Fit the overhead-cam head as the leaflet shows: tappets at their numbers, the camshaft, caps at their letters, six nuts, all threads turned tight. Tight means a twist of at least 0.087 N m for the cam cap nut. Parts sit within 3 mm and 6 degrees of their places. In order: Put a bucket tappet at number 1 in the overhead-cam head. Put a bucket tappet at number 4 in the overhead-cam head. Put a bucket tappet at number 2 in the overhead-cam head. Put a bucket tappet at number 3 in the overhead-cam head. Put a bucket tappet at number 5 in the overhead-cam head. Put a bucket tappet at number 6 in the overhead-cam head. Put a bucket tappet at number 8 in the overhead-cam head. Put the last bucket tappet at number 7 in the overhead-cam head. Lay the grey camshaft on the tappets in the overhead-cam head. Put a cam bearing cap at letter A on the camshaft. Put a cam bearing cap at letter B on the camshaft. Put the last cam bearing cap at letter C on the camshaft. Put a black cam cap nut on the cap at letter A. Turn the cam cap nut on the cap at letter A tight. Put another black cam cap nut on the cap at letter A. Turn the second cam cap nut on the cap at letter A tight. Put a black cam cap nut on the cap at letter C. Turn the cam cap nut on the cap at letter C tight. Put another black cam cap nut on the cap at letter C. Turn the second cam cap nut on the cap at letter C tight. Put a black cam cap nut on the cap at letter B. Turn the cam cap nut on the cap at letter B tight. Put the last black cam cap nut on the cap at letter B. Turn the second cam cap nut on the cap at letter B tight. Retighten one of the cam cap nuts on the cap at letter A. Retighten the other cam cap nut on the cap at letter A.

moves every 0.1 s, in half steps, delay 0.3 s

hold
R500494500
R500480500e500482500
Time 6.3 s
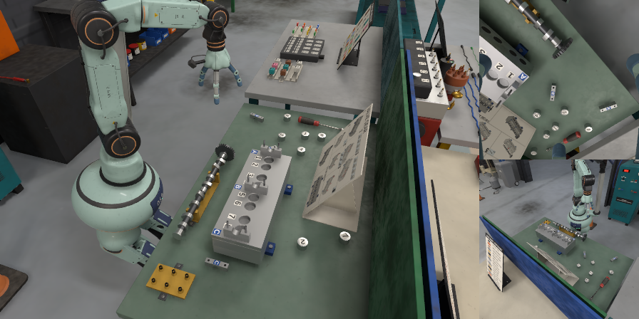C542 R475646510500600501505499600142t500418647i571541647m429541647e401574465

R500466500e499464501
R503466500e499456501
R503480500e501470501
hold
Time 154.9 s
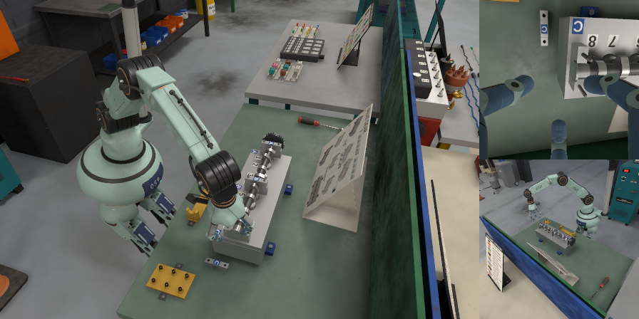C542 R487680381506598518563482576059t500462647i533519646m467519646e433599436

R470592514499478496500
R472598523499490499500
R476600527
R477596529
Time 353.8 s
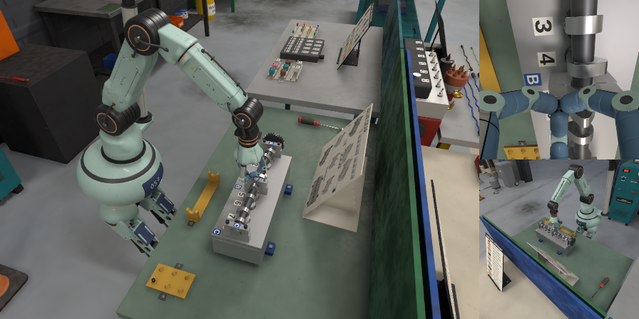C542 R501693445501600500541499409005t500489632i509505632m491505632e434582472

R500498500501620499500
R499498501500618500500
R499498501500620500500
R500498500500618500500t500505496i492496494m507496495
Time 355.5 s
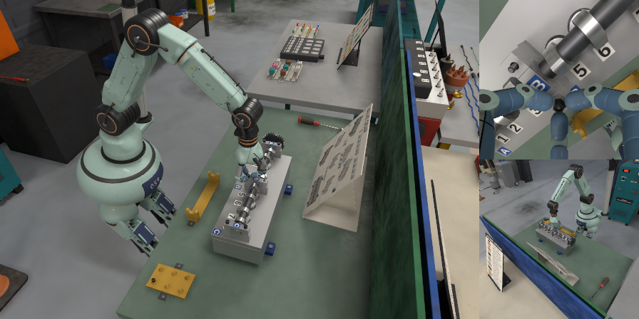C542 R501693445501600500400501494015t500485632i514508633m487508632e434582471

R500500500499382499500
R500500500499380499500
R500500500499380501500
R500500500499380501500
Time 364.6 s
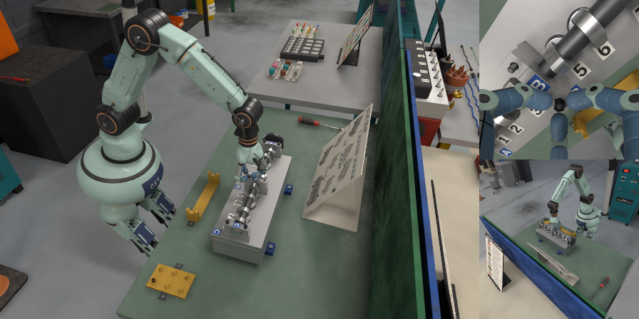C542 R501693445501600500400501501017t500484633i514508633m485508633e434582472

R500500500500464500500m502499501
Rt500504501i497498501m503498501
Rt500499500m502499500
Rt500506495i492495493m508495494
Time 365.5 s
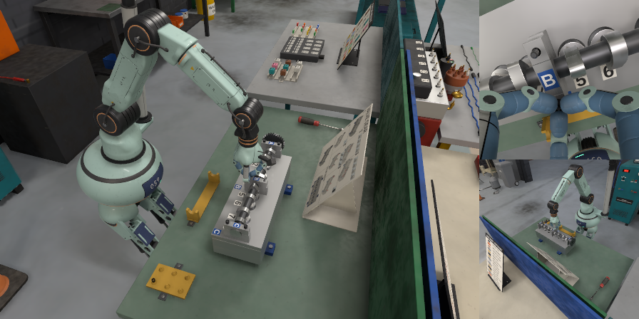C542 R501693445501600500407501464005t500489632i509505632m491505632e434582471

hold
R500500500500502500500
R500500500500514500500
R500500500500528500500
R500500500500532500500
R500500500500528500500
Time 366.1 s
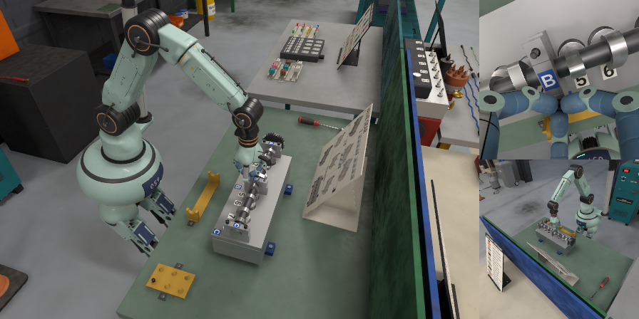C542 R501693445501600500406501466005t500490632i509506632m491506632e434582471

R500500500500524500500
R500500500500520500500
R500500500500518500500
R500500500500520500500
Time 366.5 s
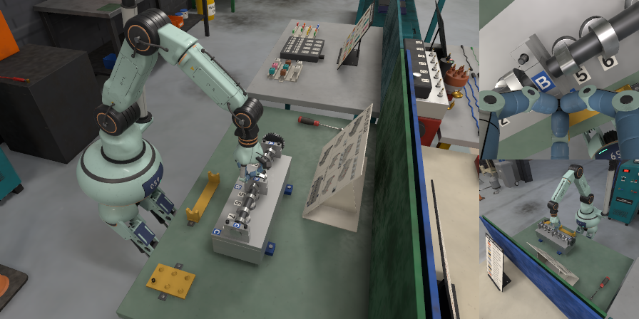C542 R501693445501600500401501489005t500490632i510505632m492506632e434582472

R500500500500520500500i478489479
R500500500501518499500
R499500499501512499500
Ri477490479m518485480
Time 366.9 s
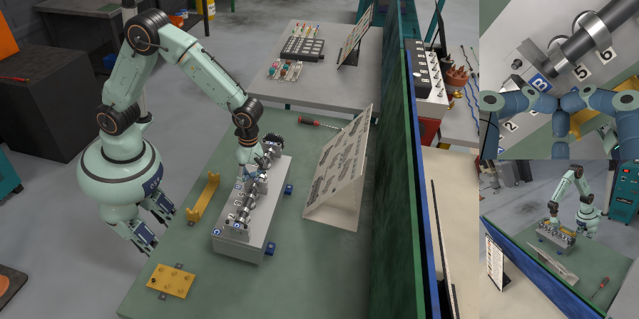C542 R501693445501600500400501501005t500490632i510504632m492507632e434582472

hold
hold
R500500500t500508494i487495490m510492491
R500500500500500500500t500501500i499500500m501500500
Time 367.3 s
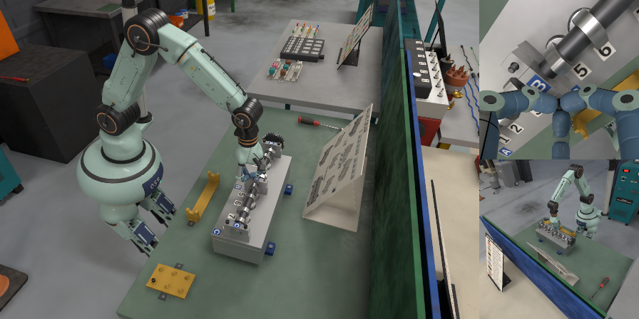C542 R501693445501600500400501508006t500489632i510504632m492507632e434582471

Rt500498500i502501500m498501500
Rt500495500i504502500m496502500
Rm496502500
hold
Ri501502500m498500500
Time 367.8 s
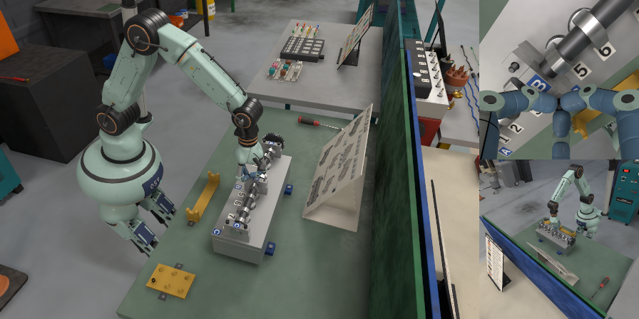C542 R501693445501600500400501508008t500488632i512505633m491508632e434582472

Rt500499500m498499500
R500498500i500502500
R497484497500498500500
R492470491500490500500t500498500i501501500m498501500
R473468473500468500500i501501500
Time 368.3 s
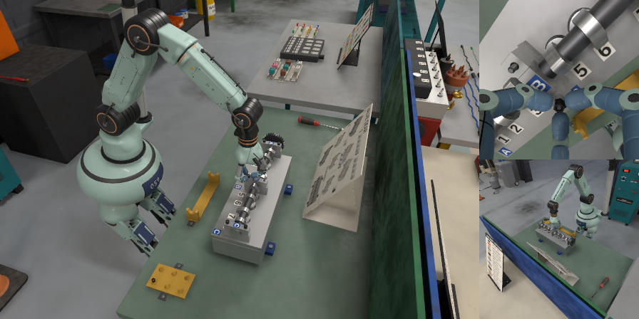C542 R501693445501600500400501508016t500484632i514507632m487509632e434582472

R451472455499444501500
R435476440499426501500
R430480434501416501500
R429494432501412501500
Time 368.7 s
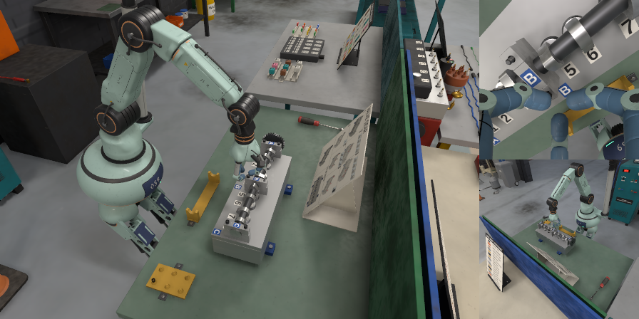C542 R495687439501600500401501484019t500482632i515509632m485509632e428579471

R431508433499410501500
R433526434499410501500
R434540438500412500500
R435548440500412500500
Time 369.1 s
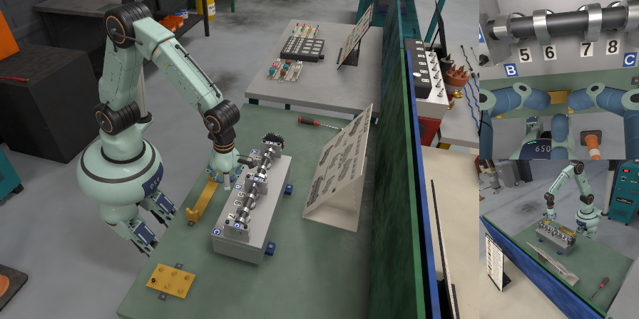C542 R480685425501600500430501428020t500482632i515509632m485509632e422576469

R435550440499410501500
R437550439499410501500
R435552440499412501500
R434552438499410501500
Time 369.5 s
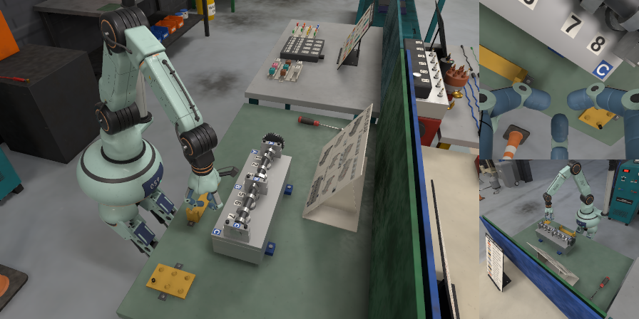C542 R466695411501600501489501401020t500482632i515509632m485509632e421578461

R435550440500410500500
R437550439500410500500
R437552439497412500500
R434552438497410500500
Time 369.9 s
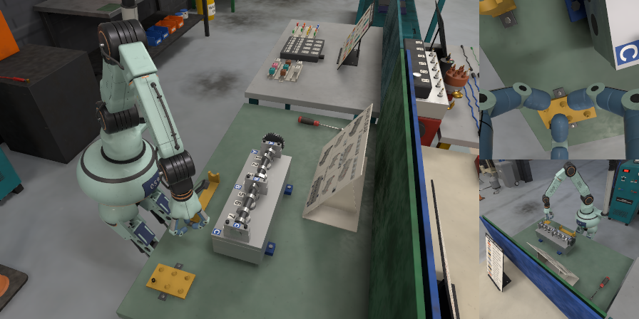C542 R452706397500600501553501415020t500482632i515509632m485509632e421583450

R435550440499410501500
R438550440500412500500
R441548443500418500500
R453538456499434501500
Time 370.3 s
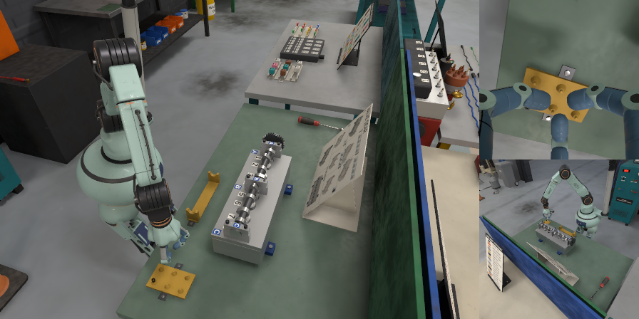C542 R440716385501600500591500459020t500482632i515509632m485509632e420588441

R466526468499454501500
R484514485499476501500
hold
hold
